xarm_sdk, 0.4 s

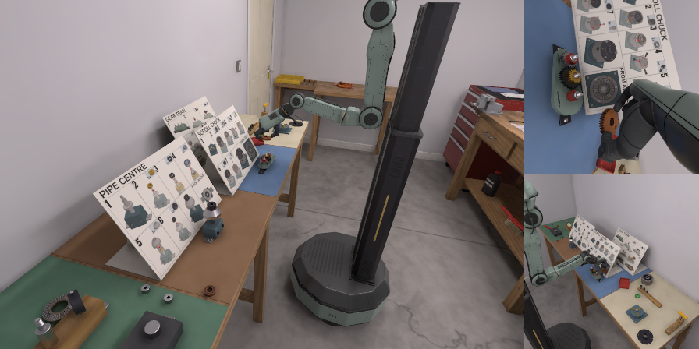R 518 6 107, 31 -38 -87, 76 65 -2, 30, tips 22 22 133, 22 89 132, 8 54 76, -14 51 68. Base. Camera 95 1312 654, 28 -83 -49, -94 -33 3
arm.set_servo_cartesian([517.6, 6.2, 107.0, -178.7, 29.4, 131.1])
arm.set_gripper_position(221)
arm.move_thumb(21.9, 22.2, 133.0)
arm.move_index(21.8, 88.9, 132.0)
arm.move_middle(8.0, 53.6, 76.0)
arm.move_ring(-13.7, 51.3, 67.7)
base.move(0.0, 0.0, 0.0)

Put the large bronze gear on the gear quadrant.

arm.set_servo_cartesian([510.7, 34.5, 110.9, -179.2, 29.4, 114.8])
arm.set_gripper_position(106)
arm.move_thumb(22.5, 42.1, 126.8)
arm.move_index(24.1, 71.7, 126.8)
arm.move_middle(8.0, 52.9, 76.5)
arm.move_ring(-13.7, 51.3, 67.6)
